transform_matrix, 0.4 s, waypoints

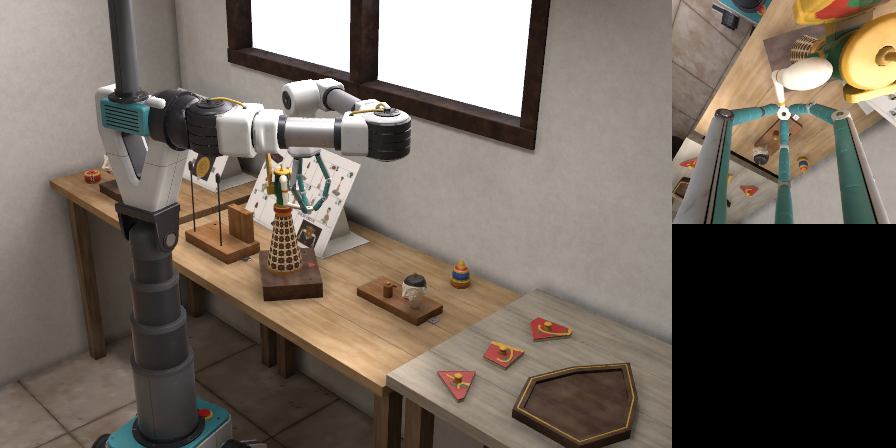R 325 -259 258, 2 -7 -100, 100 -7 3, 18, tips 0 -16 201, 13 8 200, -13 8 199. Base. Camera -1298 -1363 1104, 77 48 -42, 53 -85 0
matrix: 0.074 0.997 0.022 0.325 0.995 -0.072 -0.066 -0.259 -0.064 0.027 -0.998 0.258; gripper: 0.018; thumb: 0.000 -0.016 0.201; index: 0.013 0.008 0.200; middle: -0.013 0.008 0.199
base: 0.000 0.000 0.000

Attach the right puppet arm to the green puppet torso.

matrix: 0.074 0.997 0.022 0.325 0.995 -0.072 -0.066 -0.259 -0.064 0.027 -0.998 0.252; gripper: 0.004; thumb: 0.000 -0.009 0.199; index: 0.005 0.003 0.197; middle: -0.005 0.002 0.197
